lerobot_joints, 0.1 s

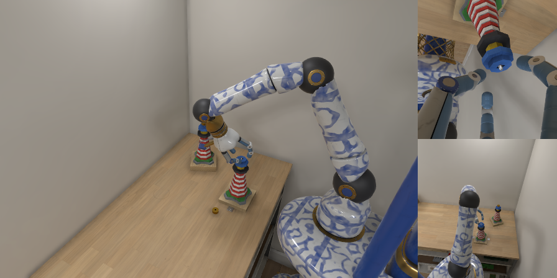R joints 2 27 31 98 -29 90 121, 423 55 232, -28 -46 -84, 18 -89 42, 48, tips 0 -11 148, 45 26 147, -29 17 147. Torso joints 532. Base. Camera -1 739 843, 53 -64 -56, -76 -65 2
{"j1.pos": 2.2, "j2.pos": 27.2, "j3.pos": 31.1, "j4.pos": 97.6, "j5.pos": -28.5, "j6.pos": 89.7, "j7.pos": 121.1, "grip.pos": 34, "thumb_x.pos": 0.0, "thumb_y.pos": -10.7, "thumb_z.pos": 147.8, "index_x.pos": 44.6, "index_y.pos": 26.2, "index_z.pos": 146.8, "middle_x.pos": -29.1, "middle_y.pos": 16.6, "middle_z.pos": 146.6, "t1.pos": 532.2, "forward.pos": 0.0, "left.pos": 0.0, "turn_left.pos": 0.0}

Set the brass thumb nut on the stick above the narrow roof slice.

{"j1.pos": 0.0, "j2.pos": 28.7, "j3.pos": 32.4, "j4.pos": 96.3, "j5.pos": -29.2, "j6.pos": 87.1, "j7.pos": 119.9, "grip.pos": 33, "thumb_x.pos": 0.0, "thumb_y.pos": -8.9, "thumb_z.pos": 146.7, "index_x.pos": 44.8, "index_y.pos": 26.5, "index_z.pos": 146.8, "middle_x.pos": -29.1, "middle_y.pos": 16.6, "middle_z.pos": 146.6, "t1.pos": 532.2, "forward.pos": 0.0, "left.pos": 0.0, "turn_left.pos": 0.0}
